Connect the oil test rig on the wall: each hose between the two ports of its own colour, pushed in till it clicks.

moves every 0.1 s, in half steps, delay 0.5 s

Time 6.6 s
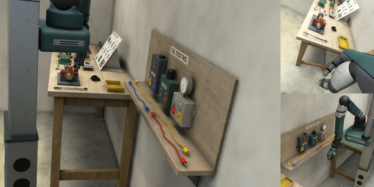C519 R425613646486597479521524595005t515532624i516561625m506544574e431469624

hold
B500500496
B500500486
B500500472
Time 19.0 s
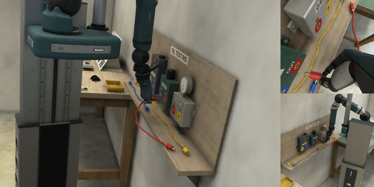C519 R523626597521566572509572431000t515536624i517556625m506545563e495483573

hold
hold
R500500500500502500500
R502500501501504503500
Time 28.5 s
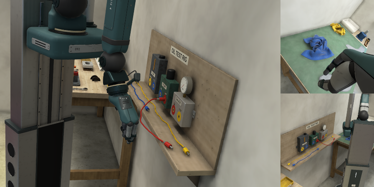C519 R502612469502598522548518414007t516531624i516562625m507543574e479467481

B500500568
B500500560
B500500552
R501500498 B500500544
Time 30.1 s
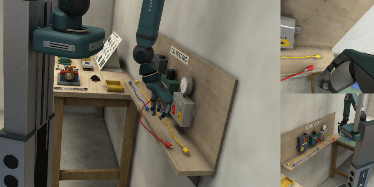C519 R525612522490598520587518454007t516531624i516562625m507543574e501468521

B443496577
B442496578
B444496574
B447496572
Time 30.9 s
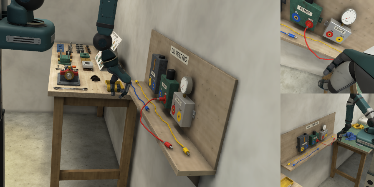C519 R482612563483598514598518492007t516531624i516562625m507543574e461467552

R504502500 B481499524
B490499512
R503500499
hold
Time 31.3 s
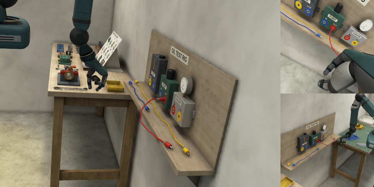C519 R456612575481598511598518511007t516531624i516562625m507543574e438467561

hold
hold
hold
hold
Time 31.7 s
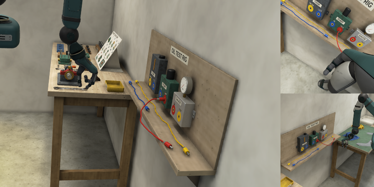C519 R448612577480598509597518517007t516531624i516562625m507543574e428468563

hold
R513502494498494496500 B500500500
R525504485492486493500
R542508476487478487500
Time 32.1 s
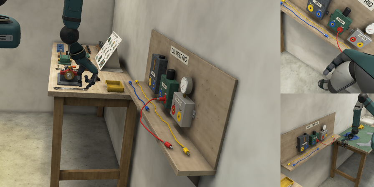C519 R448611577480598509597518516007t516531624i516562625m507543574e427467563

R562512467482472483500
R579516456477466477500
R592520448471464474500
R598522444471466474500
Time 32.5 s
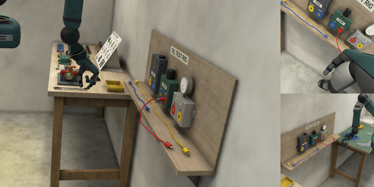C519 R450612577482598507597517519007t516531624i516562625m507543574e428468562

R601524444471472474500
R601524444473476475500
R600522441475480476500
R600520441477484477500
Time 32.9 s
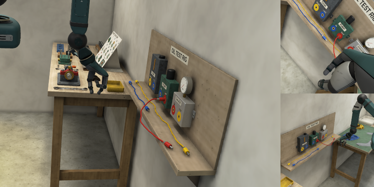C519 R464615568496599490592508538007t516531624i516562625m507543574e432471558

R600518441477486477500
R600516441477488480500
R600516441479490481500
R600518441479492481500
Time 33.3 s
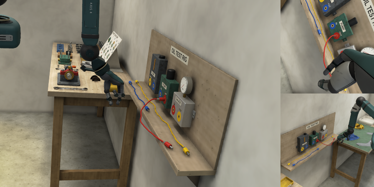C519 R486620556517594471583502555007t516531624i516562625m507543574e440480551

R599524443476490481500
R589532453476490481500
R575538463478490482500
R554538476482492487500
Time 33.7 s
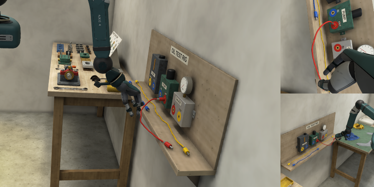C519 R508623543534584458578500563007t516531624i516562625m507543574e446491543

R536534486487492490500
R521528496490494494500
R512520500493496496500
R504510500
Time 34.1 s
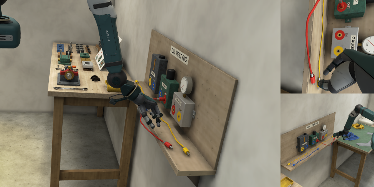C519 R529629531548571448573501568007t516531624i516562625m507543574e450505537

hold
hold
R501502503505502503500
R504504505509506508500
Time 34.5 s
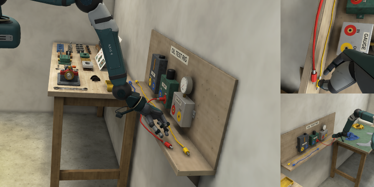C519 R536635528554563444570504572007t516531624i516562625m507543574e452518536

R506506506512508512500
R508510507515510514500
R509514505515510514500
R506516506513510513500
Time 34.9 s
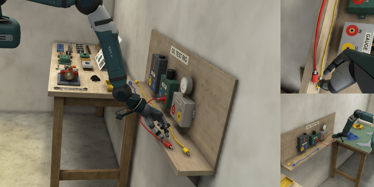C519 R537636528554562444570504572007t516531624i516562625m507543574e452519536

R504514505510508511500
R502510504506504506500
R506506506
R511502509502500501500
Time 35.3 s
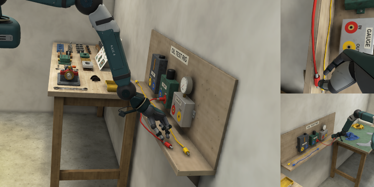C519 R538638529545572447574503568007t516531624i516562625m507543574e452519536

R513502510
R515500509503500502500
R514500511
R513500510502500501500
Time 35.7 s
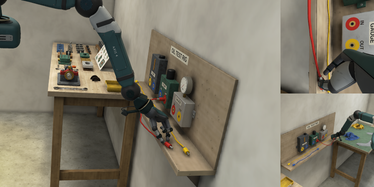C519 R538641530539577450577504564007t516531624i516562625m507543574e452522536

R508506507
R503510502
R500512500t500501500
R500510500500500500500
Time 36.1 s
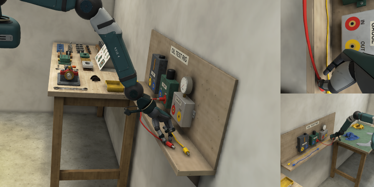C519 R541641532538579451577503564007t515531624i516562625m507543574e452524537

hold
hold
hold
Rt500505500i500496500
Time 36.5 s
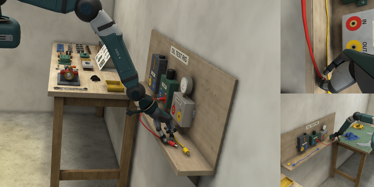C519 R543643533537579451577503564007t515531624i516562625m507543574e452526538

hold
Rt500505500i500496500
Rt500505500i501494500
Rt500503500i501494500
Rt500503499i501495499
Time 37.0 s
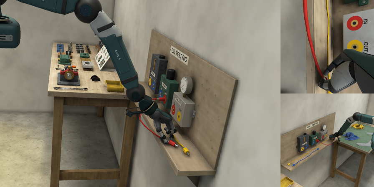C519 R543643533538579451577503564006t515532624i516562625m507543574e452527538

Rt501510496i502489495m500500498
Rt502517493i503482492m500500497
Rt502519492i503481491m500500497
Rm500500497
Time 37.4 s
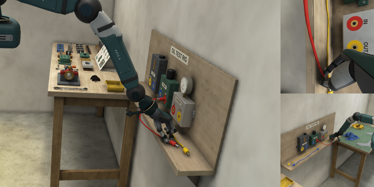C519 R543643533538579452577503564000t515536625i515560626m507543574e452527538

R498504499m500500497
Rm500500497
Rm500500497
hold
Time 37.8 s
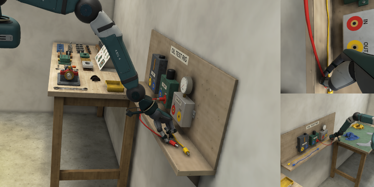C519 R543643533538579452577503564000t515538624i516558625m507544572e452527538

Rm500500497
R498500499499500502500
R497492501498498503500m500500497
R495482504495494504500t502515495i503484494m500501498
R492472509491490504500t501509497i502489497m500501498
R490470517486484503500t501507498i502491498
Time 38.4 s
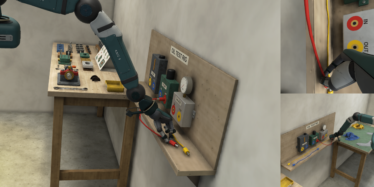C519 R543643533538579452577503564000t515539624i516558625m507544567e452527538

R486472527483480506500
R486480531482476508500
R486486536479472508500
R485488537479472508500
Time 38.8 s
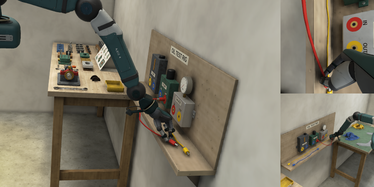C519 R542642533537579451575506566000t515539624i516558625m507544564e452525538

R483490536479472508500
R483492536480470507500
R482492538480470507500
R482490538480470507500
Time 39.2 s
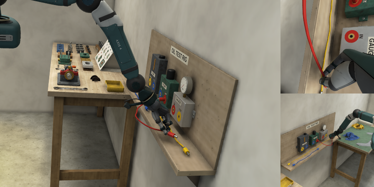C519 R540636538541574447565517574000t515538624i517558626m507545563e452517541

R482486538481470505500
R479486536481470505500
R479486536481470505500
R481486535480470507500
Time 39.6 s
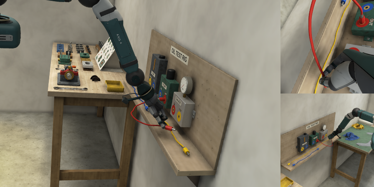C519 R537634546549568446546533583000t515538624i517558626m507545563e451513546

R481484535483470506500
R481482535483470506500
R484484535483468506500
R492486530484472504500
